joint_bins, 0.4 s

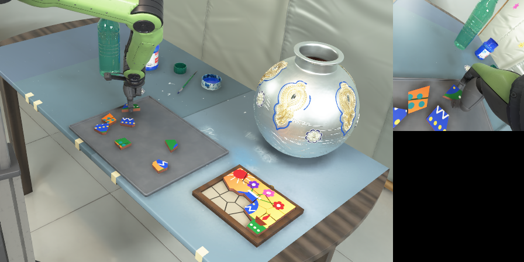R joints -54 71 88 -11 86, 243 -551 41, -6 -1 -100, 94 -35 -6, 18, tips 15 25 124, 15 70 125, 6 45 63, -11 43 56. Torso joints 774. Base. Camera -1052 -50 932, 70 -42 -58, -46 -89 8

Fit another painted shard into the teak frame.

114 158 94 152 157 6 128 128 128 128 128 128 128 128 128 128 128 128 128 128 128 128
